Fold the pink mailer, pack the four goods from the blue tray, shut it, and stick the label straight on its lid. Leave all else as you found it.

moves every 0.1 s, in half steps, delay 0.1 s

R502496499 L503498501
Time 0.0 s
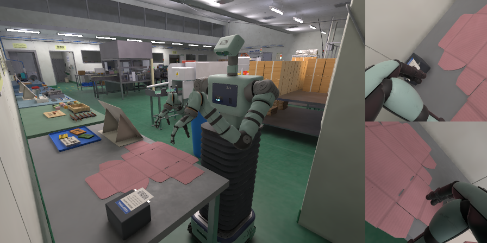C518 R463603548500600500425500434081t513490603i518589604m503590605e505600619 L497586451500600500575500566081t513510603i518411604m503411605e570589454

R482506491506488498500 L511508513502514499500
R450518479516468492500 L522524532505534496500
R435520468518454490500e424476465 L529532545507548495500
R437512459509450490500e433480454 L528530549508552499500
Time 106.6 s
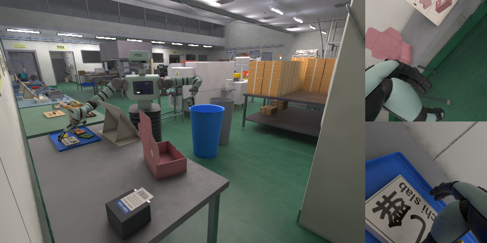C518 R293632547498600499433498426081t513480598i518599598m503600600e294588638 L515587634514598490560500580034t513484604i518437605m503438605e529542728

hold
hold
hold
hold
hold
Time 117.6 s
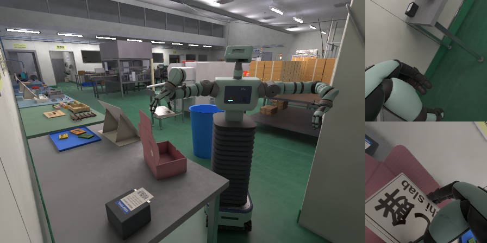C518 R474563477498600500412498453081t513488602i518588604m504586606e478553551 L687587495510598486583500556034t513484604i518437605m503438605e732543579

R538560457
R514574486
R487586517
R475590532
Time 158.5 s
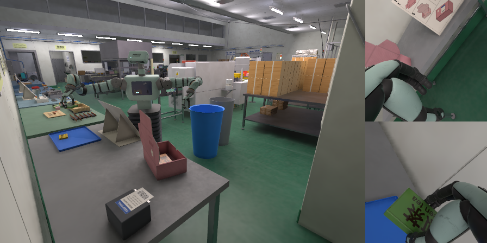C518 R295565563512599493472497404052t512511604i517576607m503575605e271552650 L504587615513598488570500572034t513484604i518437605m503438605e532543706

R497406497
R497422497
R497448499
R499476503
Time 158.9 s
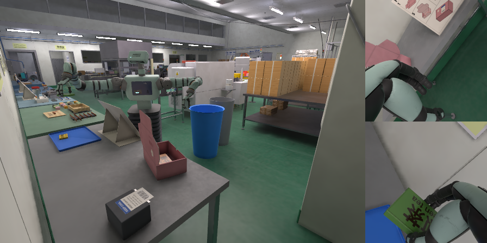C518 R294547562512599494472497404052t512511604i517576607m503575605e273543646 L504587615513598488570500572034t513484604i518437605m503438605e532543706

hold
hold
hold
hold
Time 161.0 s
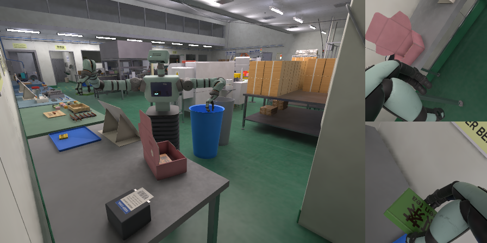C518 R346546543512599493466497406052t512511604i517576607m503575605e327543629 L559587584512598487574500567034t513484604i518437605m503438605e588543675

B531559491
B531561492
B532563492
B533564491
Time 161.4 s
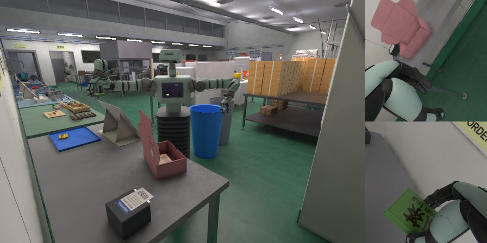C518 R368546534512599492464497407052t512511604i517576607m503575605e354543619 L581587570512598487575500566034t513484604i518437605m503438605e616543659

B533564490
B533565491
B533565491
B533564491
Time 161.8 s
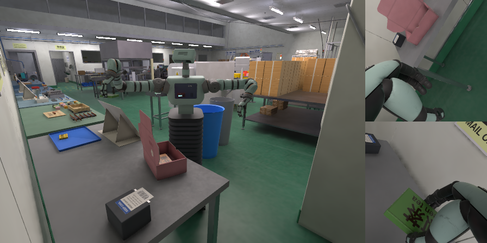C518 R393546523512599492461497408052t512511604i517576607m503575605e382543608 L608587552511598487577500564034t513484604i518437605m503438605e645543640

B533563491
B533563491
B532562491
B531560491
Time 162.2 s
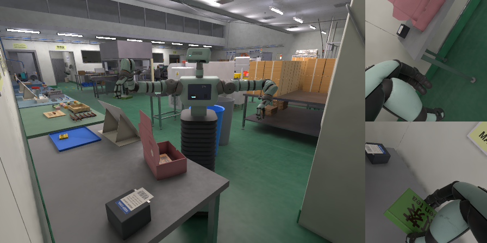C518 R417546511511599492459497409052t512511604i517576607m503575605e408543597 L633587535511598486579500561034t513484604i518437605m503438605e672543622

R499496503i499490500m502484497 B530558492
B528556492
B527553493
B526550493
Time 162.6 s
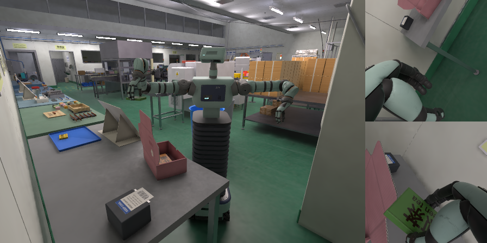C518 R439545500511599491457497410052t512511604i517576607m504575605e432543586 L655587518510598486580500559034t513484604i518437605m503438605e696543604

B524547493
B522544494
B521541494
B519537494
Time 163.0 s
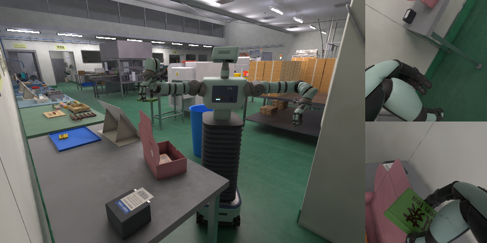C518 R458545490511599491455497411052t512511604i517576607m504575605e450543577 L674587503510598486582500558034t513484604i518437605m503438605e715543590

B517533495
B515529496
B512524497
B510520497
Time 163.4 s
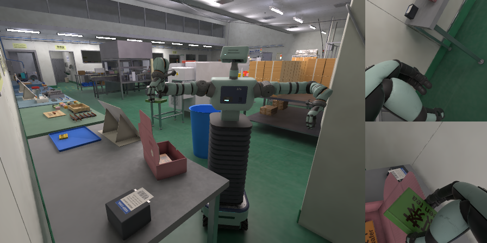C518 R467545484511599491454497411052t512511604i517576607m504575605e462543571 L683587496510598486582500557034t513484604i518437605m503438605e727543581

B508516498
B506512499
B504507499
hold
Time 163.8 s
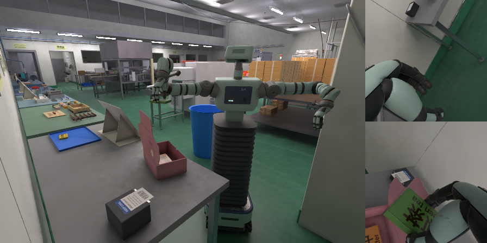C518 R472545482511599491453497412052t512511604i517576607m504575605e467543568 L688587492510598486583500556034t513484604i518437605m503438605e732543577

hold
hold
hold
hold
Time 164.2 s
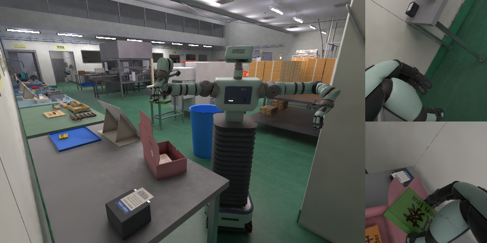C518 R471545482511599491453497412052t512511604i517576607m504575605e467543568 L687587492510598485583500556034t513484604i518437605m503438605e732543576

hold
hold
hold
hold
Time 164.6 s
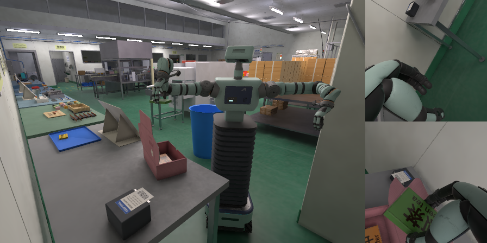C518 R471545482511599491453497412052t512511604i517576607m504575605e467543568 L687587492510598486583500556034t513484604i518437605m503438605e732543576

R511542500500516500500t502525495m500485498
R522588496500530500500
R526602495500534500500
R524600496500534500500
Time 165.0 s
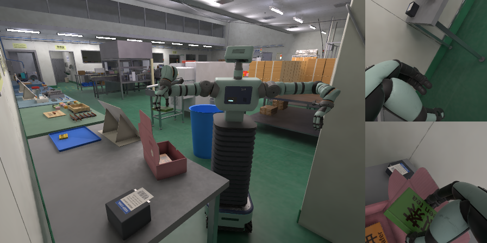C518 R475561481509599489438497422052t513511604i517576607m504575605e467548570 L687587492510598486583500556034t513484604i518437605m503438605e732543576

R513600493500534500500e507544489
R501602491499534498500e511556488
R495604491500534500500
R493602492500532500500
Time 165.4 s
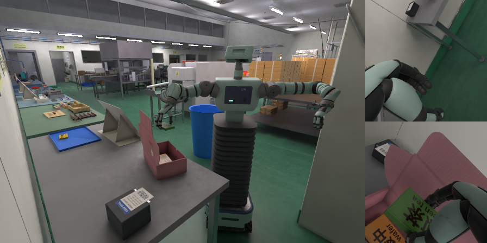C518 R475588478506599487418498443052t513511604i517576607m504575605e469559568 L687587492510598486583500556034t513484604i518437605m503438605e732543576

R490598491500524500500
R488596491500516500500
R488592491498510501500
R487588494498506501500
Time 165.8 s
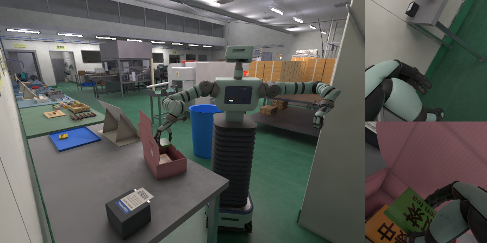C518 R473607476505599487412498453052t513511604i517576607m504575605e472570566 L687587492510598486583500556034t513484604i518437605m503438605e732543576

R490582497
R496578499
R500556500
R501534502
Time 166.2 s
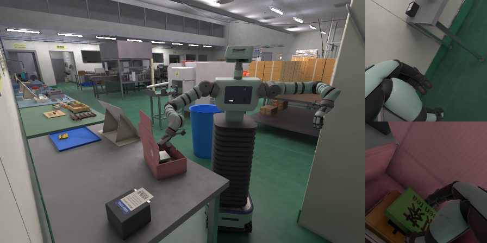C518 R472625475505599486411498454052t513511604i517576607m504575605e476577566 L687587492510598486583500556034t513484604i518437605m503438605e732543576

R499514503
Rt500525495i501490501m500487498
Rm500485498
hold
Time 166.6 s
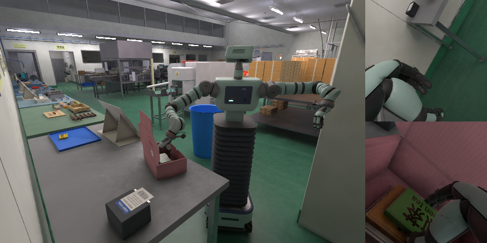C518 R472626475504599486411497454052t513511604i518576607m504575605e476578566 L687587492510598486583500556034t513484604i518437605m503438605e732543576

Rt499519497i500492501m500488499
Rt500507499i500497500m500496500
Rt500499500i500501500m500501500
Rt500499500m500502500
Rt500499500i500502500m500502500
Rt500498500i500502500m500502500
Rt500493500i500507498m500506500
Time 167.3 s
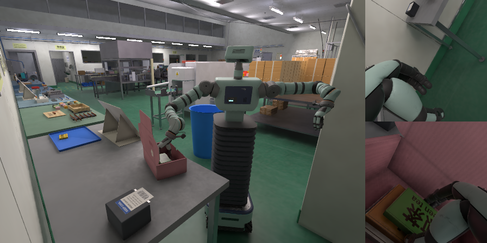C518 R472626475504599486411497454058t513509604i518580607m504578605e476578566 L687587492510598486583500556034t513484604i518437605m503438605e732543576

Rt500486499i500510496m500507500
Rt499484499m500504500
Rt499485499m500499500
R501492502t500497500i500504499
